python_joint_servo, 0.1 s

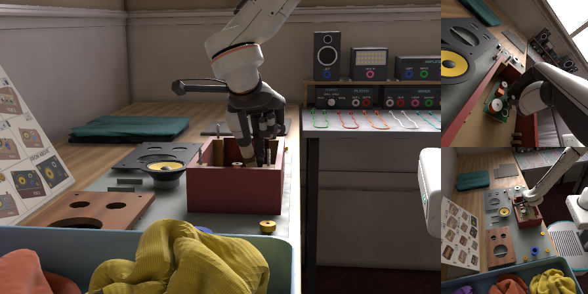R joints -15 22 119 -71 77 107, 515 -49 62, -10 -16 -98, 11 -98 15, 4, tips 21 53 176, 34 79 179, 8 78 177, -14 61 80, -31 60 72. Torso joints 450. Base. Camera 257 999 347, 29 -93 -23, -96 -29 -2
arm.servo_j([-0.264, 0.382, 2.072, -1.241, 1.352, 1.868])
arm.gripper.move(0.004)
arm.move_thumb(0.021, 0.053, 0.176)
arm.move_index(0.034, 0.079, 0.179)
arm.move_middle(0.008, 0.078, 0.177)
arm.move_ring(-0.014, 0.061, 0.080)
arm.move_little(-0.031, 0.060, 0.072)
torso.move(0.450)
base.move(0.000, 0.000, 0.000)

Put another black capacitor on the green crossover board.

arm.servo_j([-0.264, 0.381, 2.076, -1.245, 1.345, 1.869])
arm.gripper.move(0.000)
arm.move_thumb(0.023, 0.065, 0.173)
arm.move_index(0.032, 0.070, 0.176)
arm.move_middle(0.008, 0.074, 0.175)
arm.move_ring(-0.014, 0.061, 0.079)
